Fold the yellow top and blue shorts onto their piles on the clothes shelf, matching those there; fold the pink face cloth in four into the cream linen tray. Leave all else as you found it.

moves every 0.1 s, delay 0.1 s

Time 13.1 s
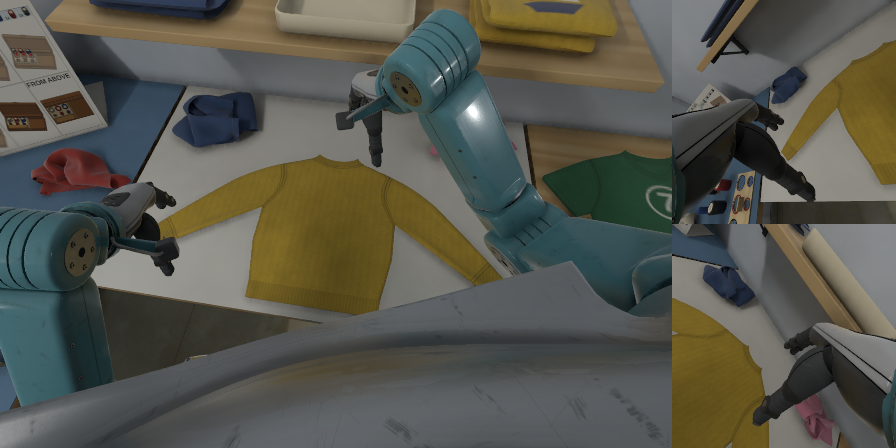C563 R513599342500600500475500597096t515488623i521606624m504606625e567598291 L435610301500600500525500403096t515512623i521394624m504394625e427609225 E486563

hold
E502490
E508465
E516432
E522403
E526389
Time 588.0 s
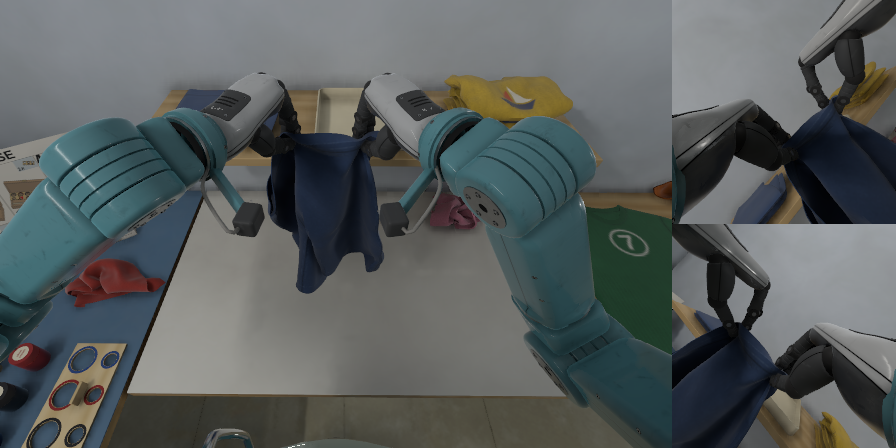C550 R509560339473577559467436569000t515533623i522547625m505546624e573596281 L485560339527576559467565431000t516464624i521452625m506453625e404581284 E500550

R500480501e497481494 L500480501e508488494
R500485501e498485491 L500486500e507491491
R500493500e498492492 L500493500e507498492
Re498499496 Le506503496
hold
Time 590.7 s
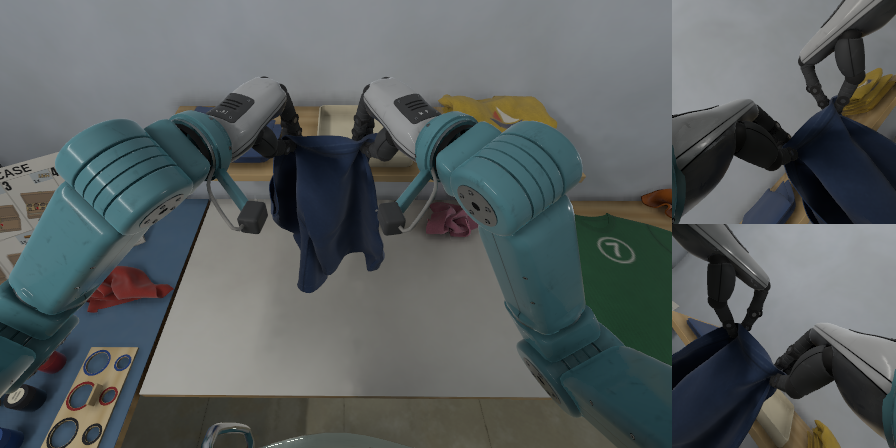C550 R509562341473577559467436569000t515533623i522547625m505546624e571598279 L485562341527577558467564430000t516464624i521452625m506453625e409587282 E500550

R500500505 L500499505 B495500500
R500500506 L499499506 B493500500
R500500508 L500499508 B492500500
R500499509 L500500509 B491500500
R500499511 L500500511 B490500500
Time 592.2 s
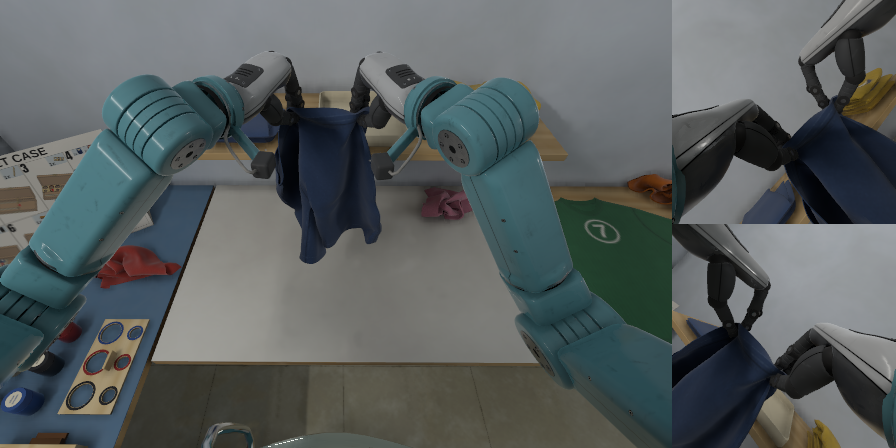C550 R509562359473577558467436569000t515533623i522547625m505546624e570593285 L485562360527577558467564430000t516464624i521452625m506453625e411584287 E500550

R500500516 L500500516 B485500500
R499500515 L499500515 B485500500
R500500515 L500500515 B486500500
R501500514 L500500514 B487500500
R500500513 L499500513 B488500500
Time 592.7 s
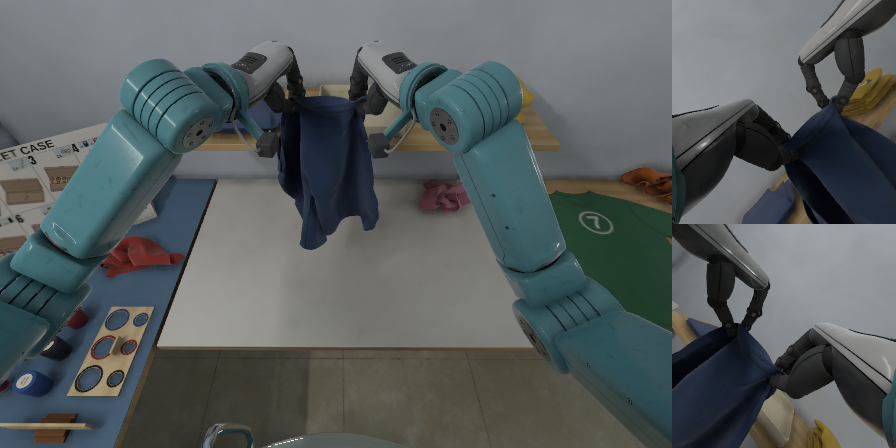C550 R509562367473577558467436569000t515533623i522547625m505546624e569590287 L485562367527577558467564430000t516464624i521452625m506453625e413582289 E500550

R500500512 L499500512 B489500500
R500500510 L500499510 B490500499
R500500508 L500499508 B491500499
R500499507 L500500507 B493500500
R500499506 L500500505 B495500500
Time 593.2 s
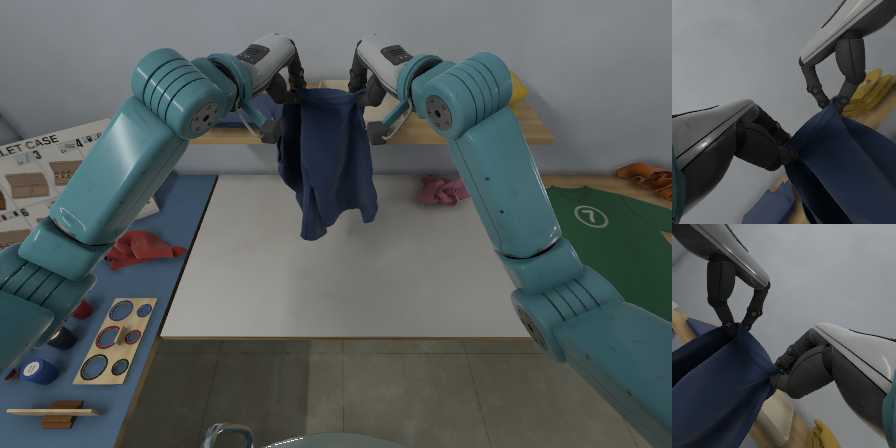C550 R509562374473577558467436569000t515533623i522547625m505546624e569588290 L484562374527577558467564430000t516464624i521452625m506453625e415580291 E500550

R500500504 L500500504 B497500500
hold
R500500501 L500500501
hold
hold
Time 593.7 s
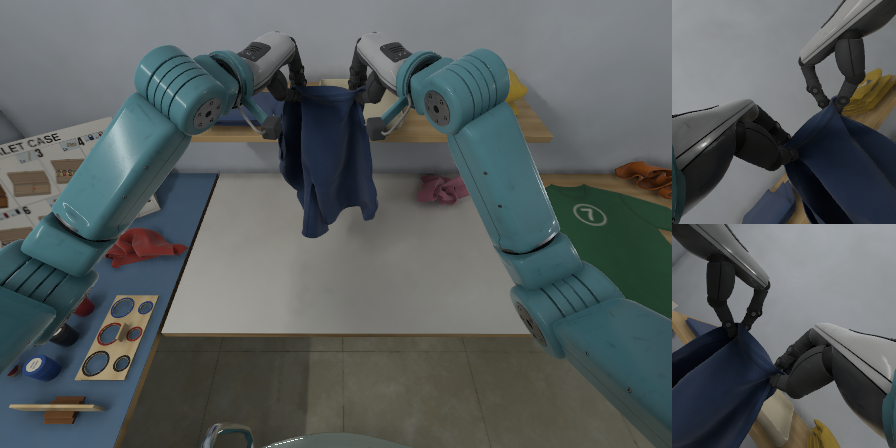C550 R509562376473577559467436569000t515533623i522547625m505546624e568587291 L485562375527577558467564430000t516464624i521452625m506453625e415579292 E500550

hold
hold
hold
hold
R500503500 L500503500
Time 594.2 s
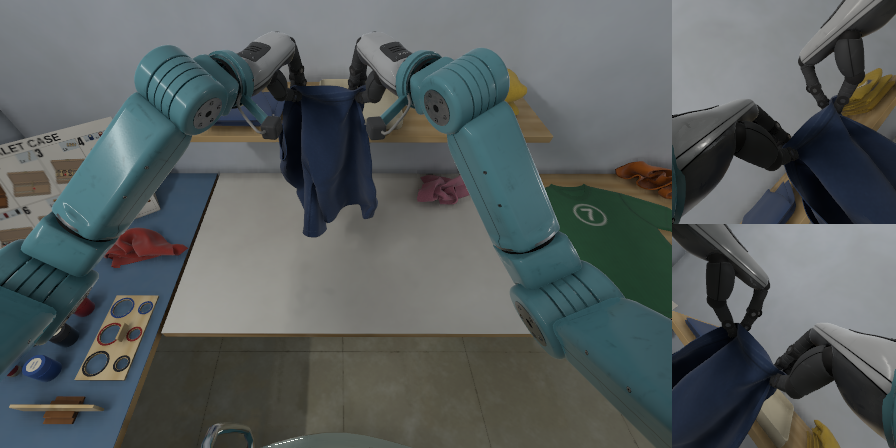C550 R509562376473577559467436569000t515533623i522547625m505546624e568587291 L485562376527577558467564430000t516464624i521452625m506453625e415579292 E500550

R500509500e498509500 L500509500e504512500
R500516500e498518501 L500516500e506522500
R500522501e498524501 L500522501e506528501
R501525501e498526500 L500525501e505530499
R500527500e499527499 L500527500e505530499
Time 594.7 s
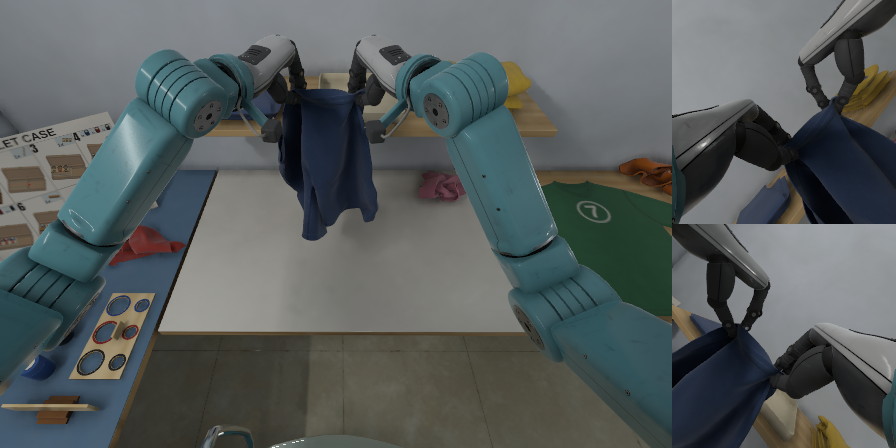C550 R509563375473577558467436569000t515533623i522547625m505546624e568589290 L485563375527577558467564430000t516464624i521452625m506453625e417583291 E500550

R500524500e499525501 L500524500e504527500
R500522500e499523502 L500521500e503525502
R500521500e499523502 L500521500e503525502
R500522500e499524502 L500523500e503526501
R500522500e499524502 L500522500e502525502
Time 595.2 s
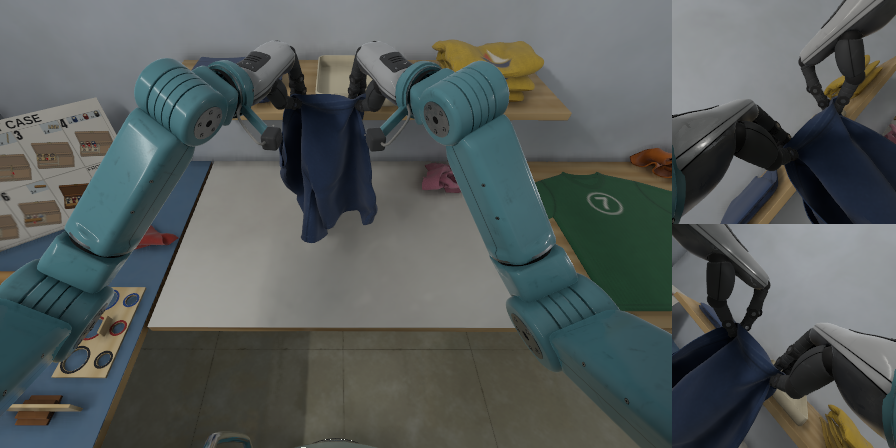C550 R509564373473577559467436569000t515533623i522547625m505546624e567590288 L485564373527577558467564430000t516464624i521452625m506453625e419585289 E500550

R500521500e499523503 L500521500e502524503
R500520500e499523503 L500520500e502524503
R500521500e498523503 L500521500e503525502
R500521500e498524503 L500521499e503525502
R500519499e498523504 L500519499e504525503
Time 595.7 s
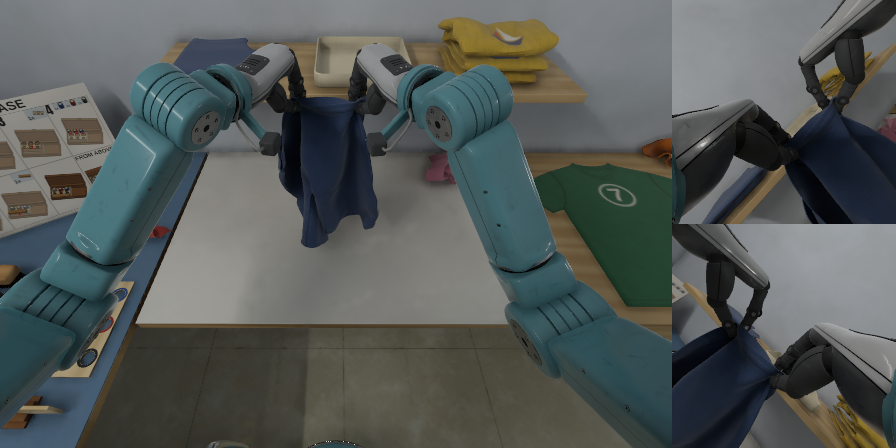C550 R509564370473577559467436569000t515533623i522547625m505546624e567591286 L485564370527577558467564430000t516464624i521452625m506453625e420586287 E500550

R500513499e498520507 L500514500e504522506
R500506499e498512505 L500507500e504514505
L500501499e503505502
hold
hold
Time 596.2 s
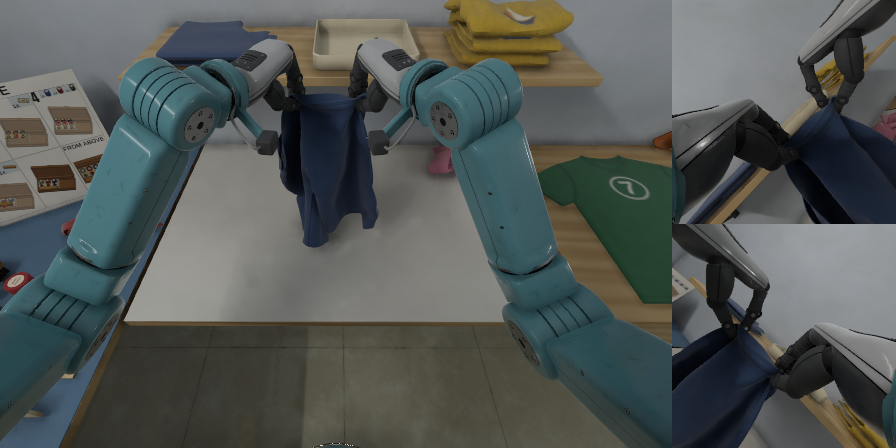C550 R509561368473576559467436569000t515533623i522547625m505546624e566591286 L485561368527577558467564430000t516464624i521452625m506453625e422587286 E500550

hold
hold
hold
hold
hold
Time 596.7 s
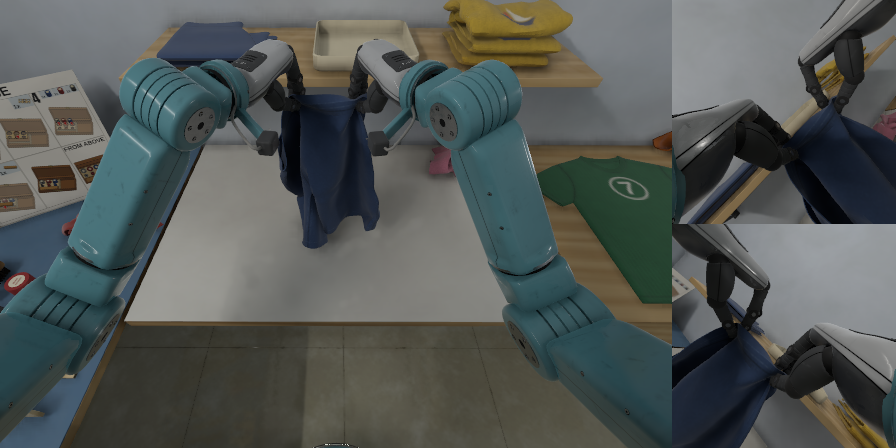C550 R509561368473577559467436569000t515533623i522547625m505546624e566591286 L485562368527577558467564430000t516464624i521452625m506453625e422587286 E500550

hold
hold
hold
hold
hold
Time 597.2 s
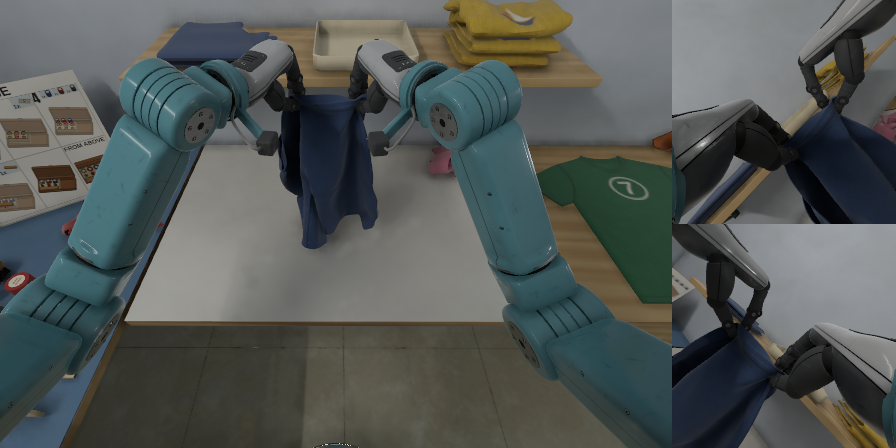C550 R509562368473577559467436569000t515533623i522547625m505546624e566591286 L485562368527577558467564430000t516464624i521452625m506453625e422587286 E500550

hold
hold
hold
hold
hold
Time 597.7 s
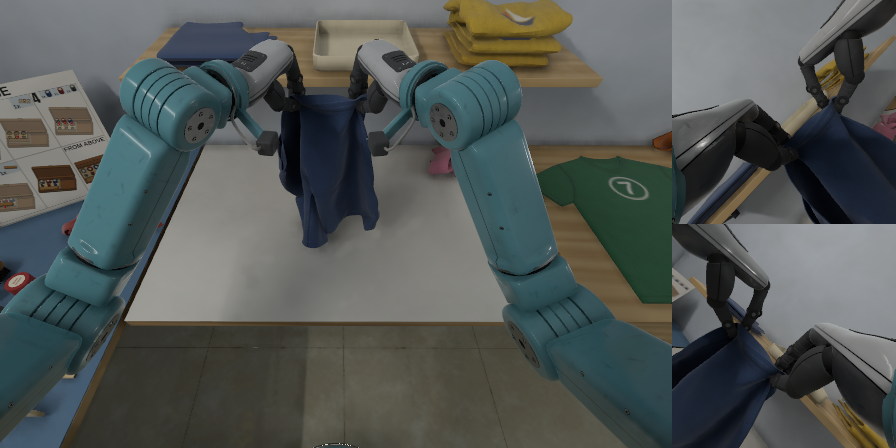C550 R509562368473577559467436569000t515533623i522547625m505546624e566591286 L485562368527577558467564430000t516464624i521452625m506453625e422587286 E500550

hold
hold
hold
hold
hold
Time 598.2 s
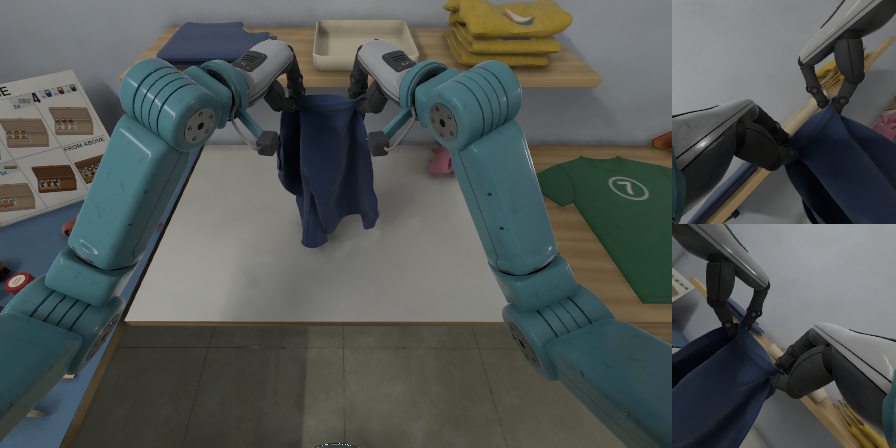C550 R509562368473577559467436569000t515533623i522547625m505546624e566591286 L485562368527577558467564430000t516464624i521452625m506453625e422587286 E500550

hold
hold
hold
hold
hold
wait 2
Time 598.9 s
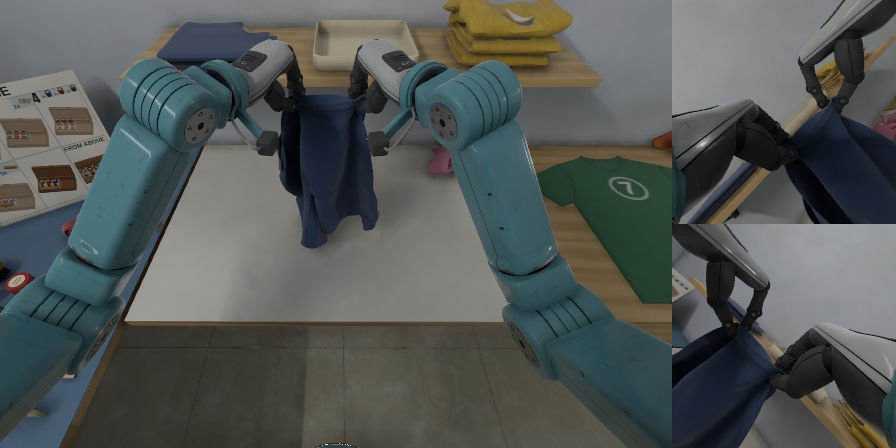C550 R509562368473577559467436569000t515533623i522547625m505546624e566591286 L485562368527577558467564430000t516464624i521452625m506453625e422587286 E500550

hold
hold
hold
hold
hold
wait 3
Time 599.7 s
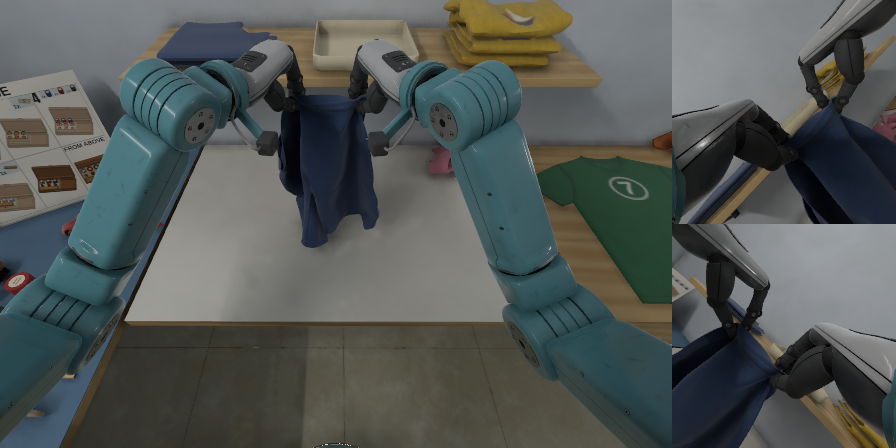C550 R509562368473577559467436569000t515533623i522547625m505546624e566591286 L485562368527577558467564430000t516464624i521452625m506453625e422587286 E500550

hold
hold
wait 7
R499500503501500500500 L499500503501500500500
R498500506502500501500e505497502 L497500506502500499500
R497500508502500501500e507496503 L496500508502500499500
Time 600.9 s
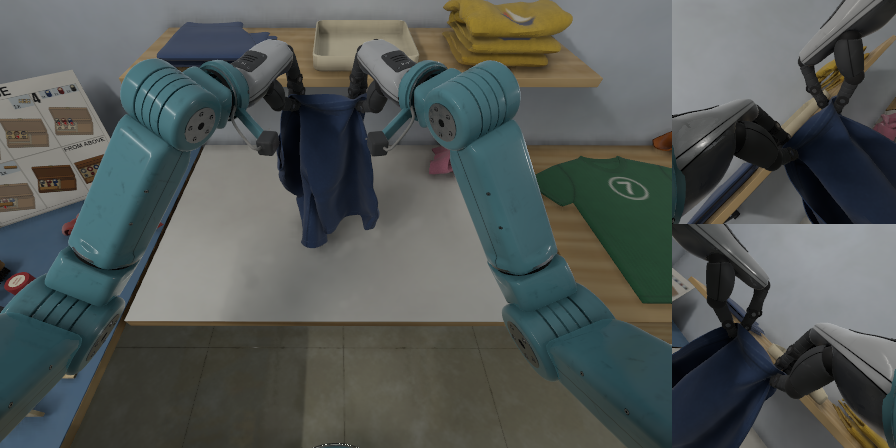C550 R508562369473576559467435569000t515533623i522547625m505546624e566591286 L484562368527576559468565431000t516464624i521452625m506453625e422587286 E500550

R497500509503500501500e506496503 L496501509503500499500
R497500510503500502500e505497503 L495500510504500498500
R496501511504500502500e505497502 L495501511504500498500
R496501512504500502500e504497502 L495500512504500498500
R496500512505499503500e503496502 L495501513505500498500
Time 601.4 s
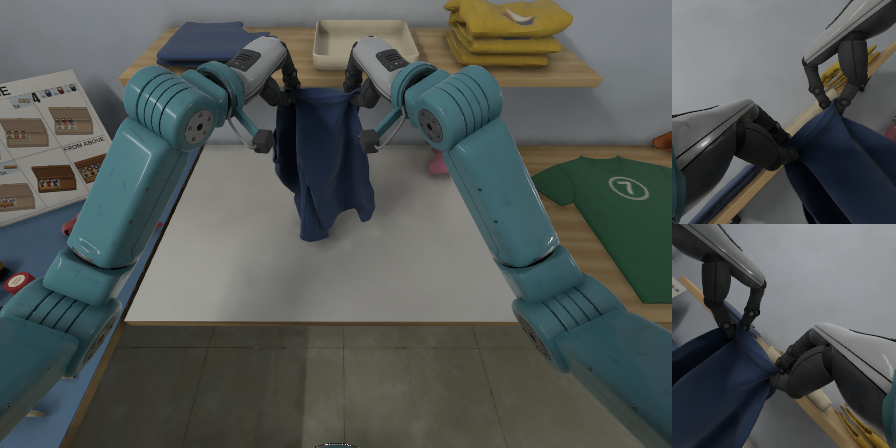C550 R507562374471572563470430565000t515533623i522547625m505546624e569589287 L482562374529572563469569435000t516464624i521452625m506453625e421588286 E500550

R496501513505499503500e505496503 L496501513505500498500
R498501514505500503500e507494504 L497501514505499497500
R499503514505500503500e508494504 L498502514506499497500
R500505515506500503500e507495502 L498504515506500498500
R500511516506500502500e502500499 L499511515506500498500
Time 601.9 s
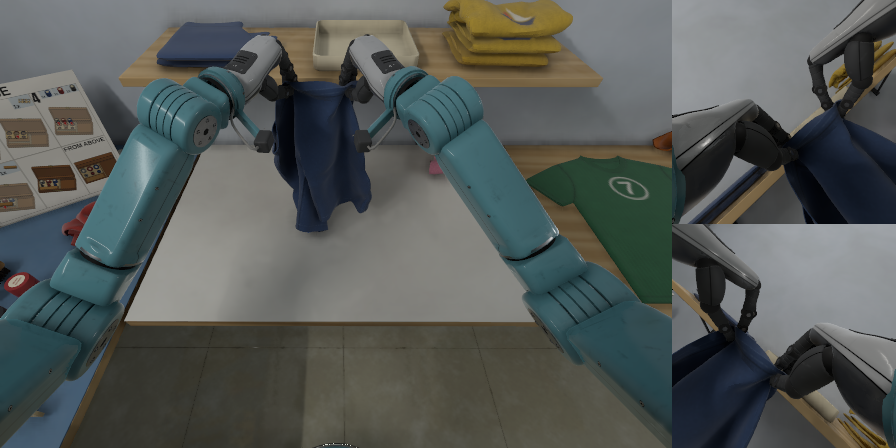C550 R505562381467565569473424559000t515533623i522547625m505546624e571586289 L480562381532564570473577442000t516464624i521452625m506453625e421589285 E500550

R500517515505500502500 L500517515505500497500
R500521509504500502500 L500522510504500498500
R500521503503500502500 L500521503503500499500
R500521494 L500520494
R501520487 L500520488
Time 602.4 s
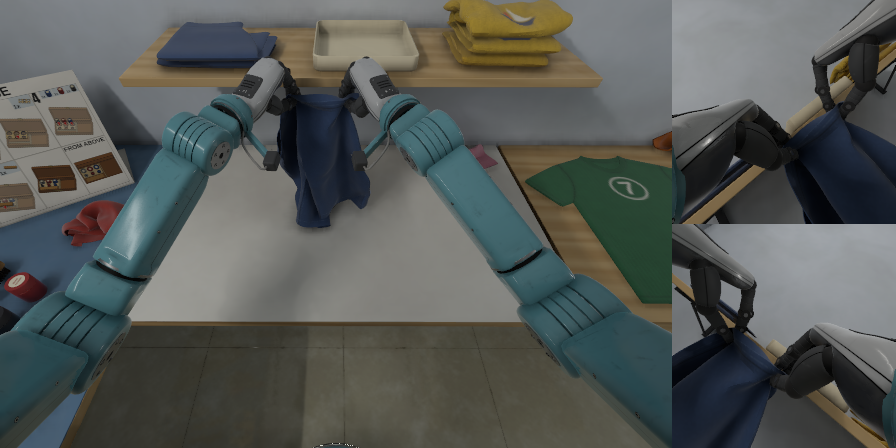C550 R505572387465558574476419553000t515533623i522547625m505546624e570589286 L480572386534558574475581447000t516464624i521452625m506453625e423592283 E500550

R501519483 L501520483
R501520481 L501520480
R501520481499500499500 L501519480499500500500
R501519481 L501519482
R501519482499500499500 L502519483499500501500
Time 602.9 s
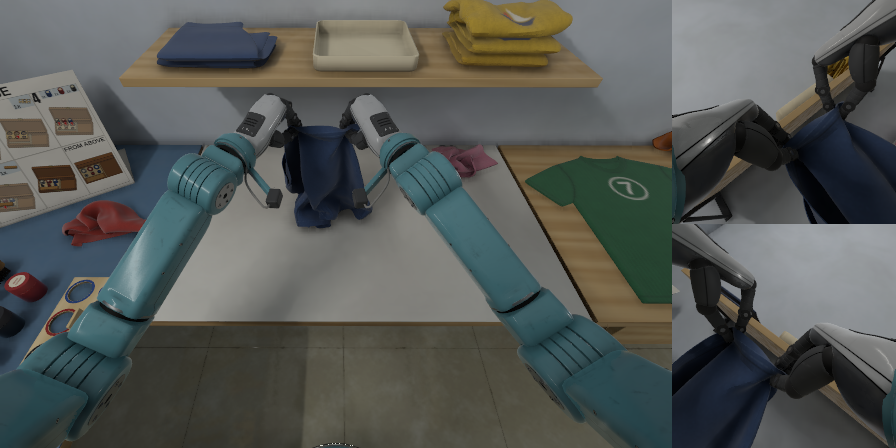C550 R505582377466559573475419553000t515533623i522547625m505546624e571598277 L481582377534559574476581447000t516464624i521452625m506453625e423600273 E500550

R502519483 L502519483499500501500
R502519483498500500500 L502519483498500501500
R502519483 L502519483
R502518483499500499500 L502519483
R502518482499500499500 L502518482499500500500
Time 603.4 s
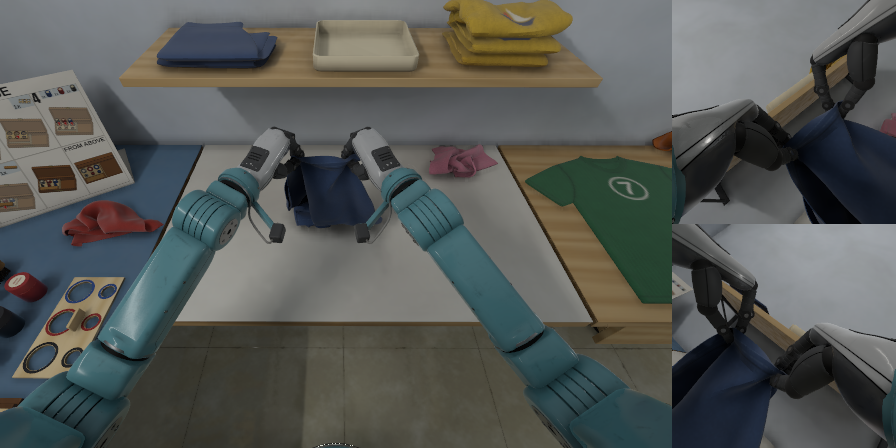C550 R506592368466561572475420555000t515533623i522547625m505546624e572604267 L482592368533561572475579445000t516464624i521452625m506453625e423606263 E500550

R502518482 L502518482
R502519482499500500500 L503518482499500501500
R502518483499500499500 L503518483
R502517484 L503516484499501500500
R501510489499500500500 L501511489499501500500
